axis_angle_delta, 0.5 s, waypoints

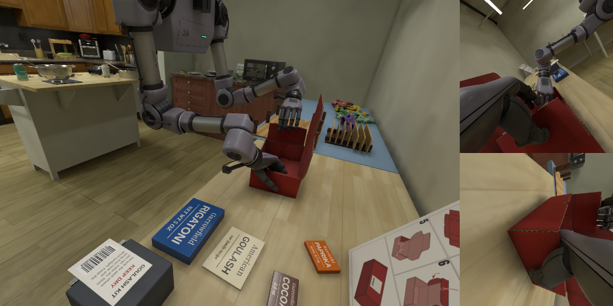R 461 -124 847, 67 -4 -74, -2 100 -7, 6, tips 15 39 123, 22 60 124, 5 60 124, -12 58 121, -31 60 109. L 426 89 982, 2 -38 -93, -4 93 -38, 46, tips 15 -16 124, 23 -78 126, 5 -78 125, -14 -78 121, -35 -78 110. Base. Camera 504 -727 1241, -30 85 -44, 93 37 7

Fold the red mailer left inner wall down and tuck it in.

right position: -0.2 0.2 -0.6; rotation: 0.07 -0.97 0.23 0.2; gripper: 0.0; thumb: 0.3 0.9 -0.3; index: 0.0 -0.3 -0.1; middle: 0.0 -0.1 0.0; ring: 0.0 0.0 0.0; little: 0.1 0.0 0.0
left position: -0.1 0.0 0.0; gripper: 4.5; thumb: 0.0 -0.2 0.0; index: 0.0 0.0 -0.1; ring: 0.0 -0.1 0.0; little: 0.0 0.0 0.0
base: 0.0 0.0 0.0
